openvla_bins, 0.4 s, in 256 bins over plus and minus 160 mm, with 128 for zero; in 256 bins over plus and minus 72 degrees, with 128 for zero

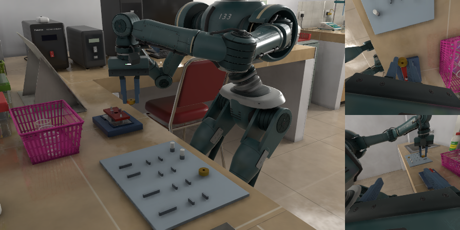R -113 -246 1217, 42 50 -76, -90 14 -41, 110. L -121 -47 934, 1 93 35, -100 4 -8, 24. Base. Camera 421, -1 -93 -36

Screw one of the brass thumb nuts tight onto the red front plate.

128 128 128 128 128 128 255 90 106 187 128 112 122 40 128 128 128
